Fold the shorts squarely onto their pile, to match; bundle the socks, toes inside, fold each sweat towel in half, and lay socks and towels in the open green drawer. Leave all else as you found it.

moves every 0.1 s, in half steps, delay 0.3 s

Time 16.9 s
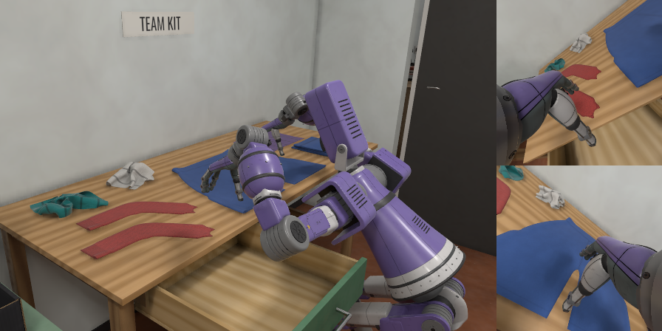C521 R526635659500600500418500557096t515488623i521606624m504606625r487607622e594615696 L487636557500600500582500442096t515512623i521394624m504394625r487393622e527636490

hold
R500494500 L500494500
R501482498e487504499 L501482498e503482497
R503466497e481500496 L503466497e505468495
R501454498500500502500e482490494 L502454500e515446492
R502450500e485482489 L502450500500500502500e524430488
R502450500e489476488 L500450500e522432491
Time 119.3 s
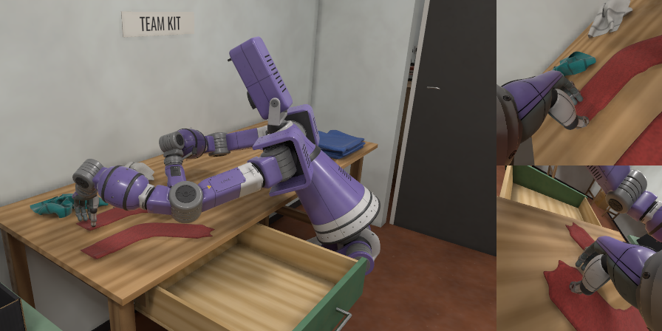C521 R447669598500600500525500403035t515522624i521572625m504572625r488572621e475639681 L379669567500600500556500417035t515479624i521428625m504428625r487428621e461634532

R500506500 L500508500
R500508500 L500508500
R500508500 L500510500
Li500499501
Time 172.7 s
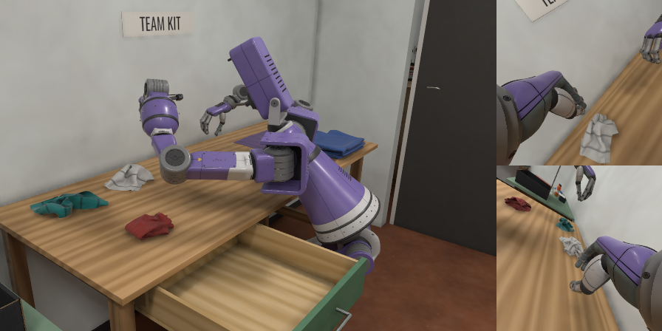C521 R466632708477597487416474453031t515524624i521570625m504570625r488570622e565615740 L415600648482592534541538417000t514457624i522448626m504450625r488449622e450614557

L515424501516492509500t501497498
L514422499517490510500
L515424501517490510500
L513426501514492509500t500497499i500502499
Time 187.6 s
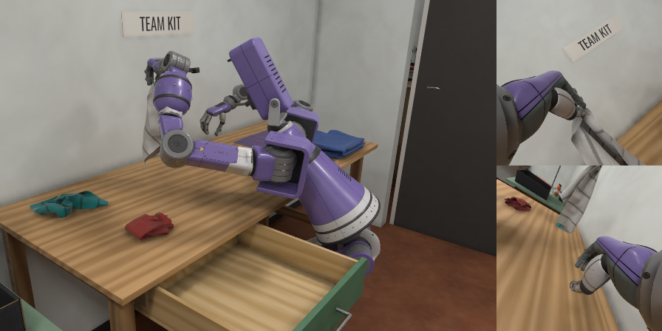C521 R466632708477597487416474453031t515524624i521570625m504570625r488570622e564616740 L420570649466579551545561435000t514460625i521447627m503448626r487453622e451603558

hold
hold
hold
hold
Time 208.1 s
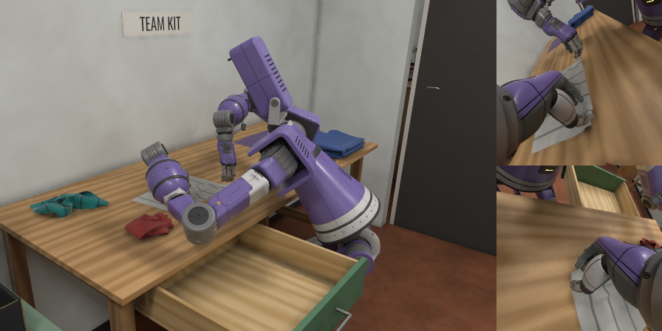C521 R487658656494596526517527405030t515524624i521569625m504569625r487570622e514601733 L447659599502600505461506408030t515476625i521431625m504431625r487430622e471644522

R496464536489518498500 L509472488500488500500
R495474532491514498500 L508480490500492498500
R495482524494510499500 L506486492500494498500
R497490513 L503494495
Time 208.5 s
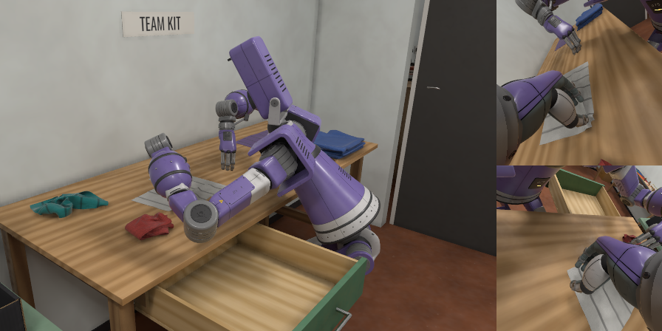C521 R488650662498598518505518402030t515524624i521569625m504569625r487570622e526602738 L449651596501600505470505405030t515476625i521431625m504431625r487430622e473641519

hold
hold
hold
L499506504500494500500
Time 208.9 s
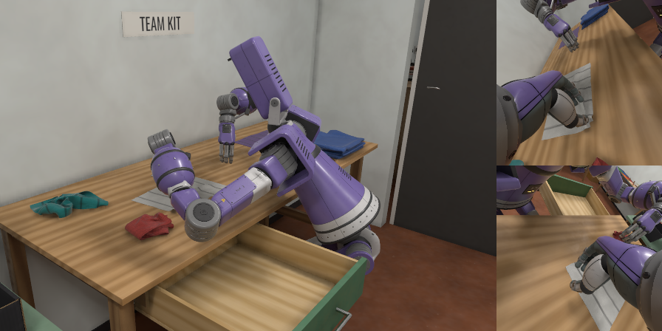C521 R487646666500599514499514401030t515524624i521569625m504569625r487570622e530604739 L450649595502600505473505404030t515476625i521431625m504431625r487430622e474640518

L496514509500486502500
L495524515500478502500
L494530520500472500500
L493532524500470500500
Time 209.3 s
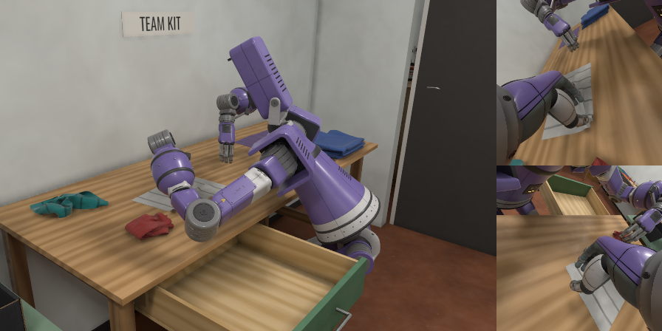C521 R487646666500599514499514401030t515524624i521569625m504569625r487570622e530603739 L450650595501600505478505403030t515476625i521431625m504431625r487430622e474640517

L491532525500468500500
L491532523502468500500
L492532520500470502500
L496526517500476502500
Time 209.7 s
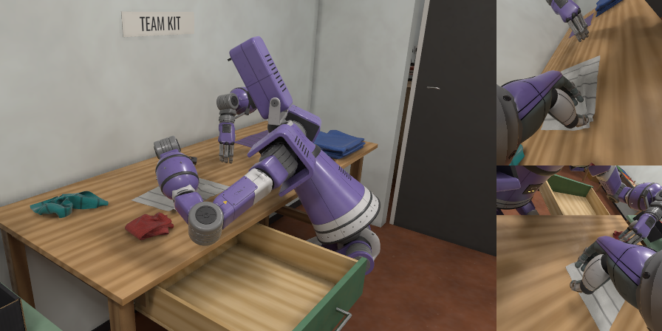C521 R487646666500599514499514401030t515524624i521569625m504569625r487570622e530603739 L448656600500600505498505400030t515476625i521431625m504431625r487430622e476643516

L495518513500482502500
L497510507500490500500
hold
hold
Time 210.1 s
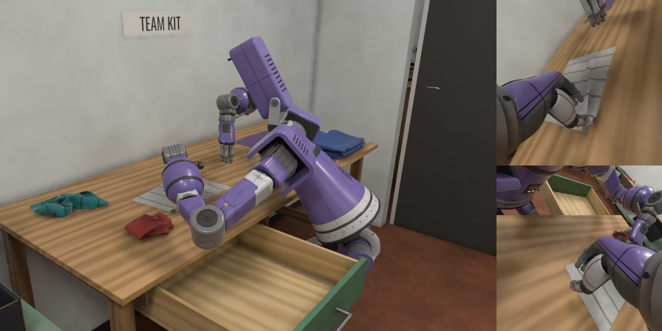C521 R487646666500599514499514401030t515524624i521569625m504569625r487570622e530603739 L447661604499600505515506401030t515476625i521431625m504431625r487430622e478645516

hold
L500506500
L499518502
L499526502
L498528500
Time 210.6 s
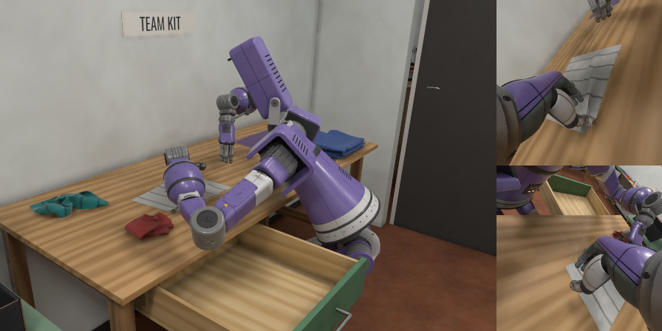C521 R487646666500599514499514401030t515524624i521569625m504569625r487570622e530603739 L447663604499600505518505402030t515476625i521431625m504431625r487430622e478645516

L500524500
L500514500
L500508500
L500506500
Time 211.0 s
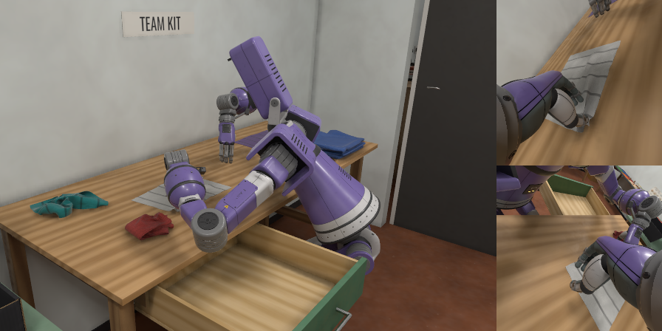C521 R487646666500599514499514401030t515524624i521569625m504569625r487570622e530603739 L447668604499600505518505402030t515476625i521431625m504431625r487430622e480647516

L500506500
L500504500
L500504500
L500504500
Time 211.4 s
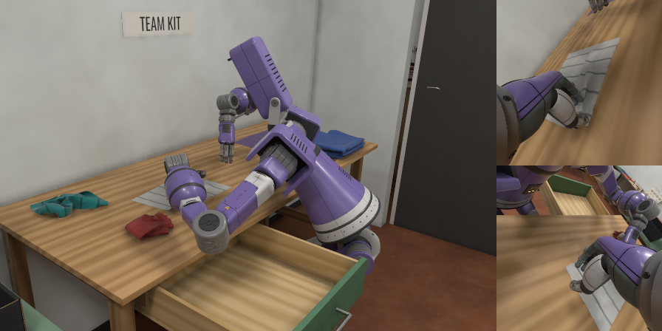C521 R487646666500599514499514401030t515524624i521569625m504569625r487570622e530603739 L447670604499600505518505402030t515476625i521431625m504431625r487430622e480648516

L500504500
L500506500
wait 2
L500504500t500507500i500494500m500494500r500494500
L501504496t500514500i500489500m500489500r500488500
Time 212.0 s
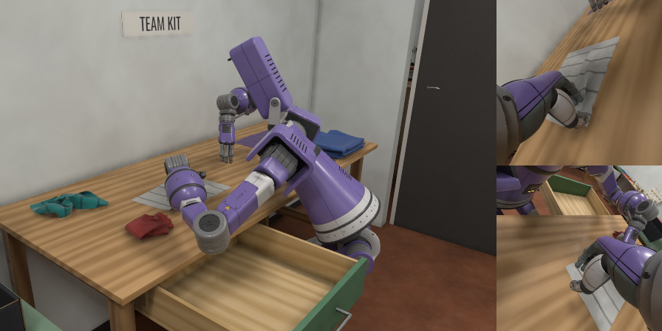C521 R487646666500599514499514401030t515524624i521569625m504569625r487570622e530603739 L447670604499600505518505402029t515475624i521431625m504431625r487430622e480648516

L501504494t500522499i500484500m500484500r500487500
L502504491t501526499i500485500m500486500r500486500
L503504493t501523498m500491500r500490500
L503504493t501516498
L503504493t501508499
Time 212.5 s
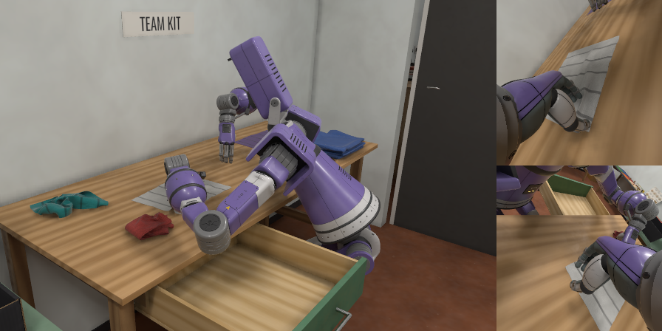C521 R487646666500599514499514401030t515524624i521569625m504569625r487570622e530603739 L447670603499600505518505402063t515493624i521415625m504415625r487416622e481647515

L501502494t500501500
L501502494t500497501
L500504492t500495501
L500504492t500494501
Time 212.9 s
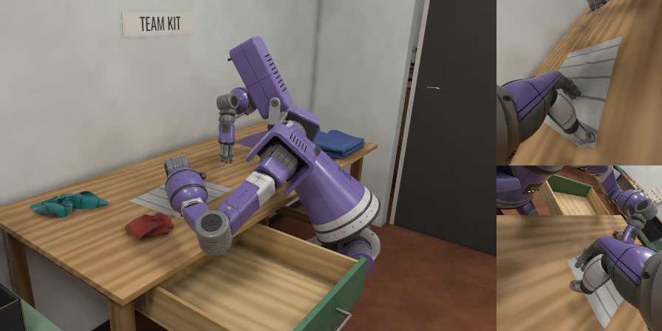C521 R487646666500599514499514401030t515524624i521569625m504569625r487570622e530603739 L447670602499600505518505402081t516507623i521410625m504411625r487410622e482647514

L501504494t500493500
L503504493502500500500t499494500
L503504493t499494500
Lt499495500
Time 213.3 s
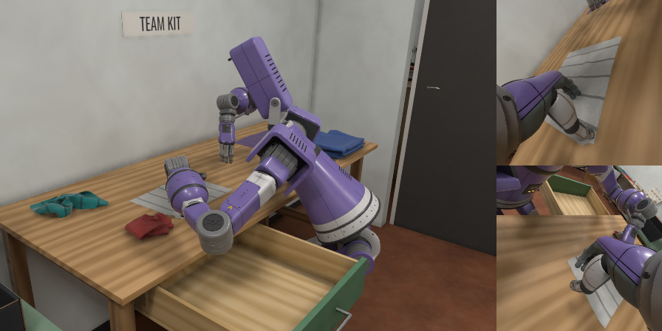C521 R487646666500599514499514401030t515524624i521569625m504569625r487570622e530603739 L447670601499600504518505402075t516501624i521410625m504411625r487410622e483646513

Lt499496500
hold
L500504500t500497501
hold
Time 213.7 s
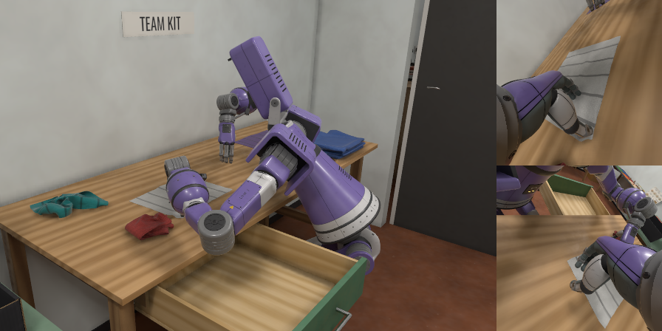C521 R487646666500599514499514401030t515524624i521569625m504569625r487570622e530603739 L448670600499600505518505402069t515495624i521410625m504411625r487410622e484645512

hold
L500486498
L499470496
L500446490502502500500t500500501
L502428483502506500500t500502500
L504422474502510500500
L507428470500514500500
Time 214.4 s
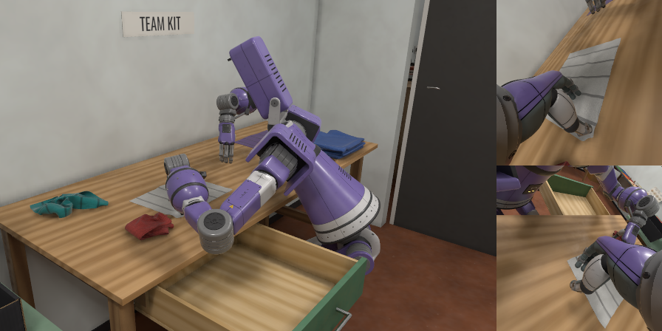C521 R487646666500599514499514401030t515524624i521569625m504569625r487570622e530604739 L448666599499600505518505402067t515493625i521410625m504411625r487410622e483643511

L507442470500512500500
L505460476500508500500
L503480487
L501494496500502498500
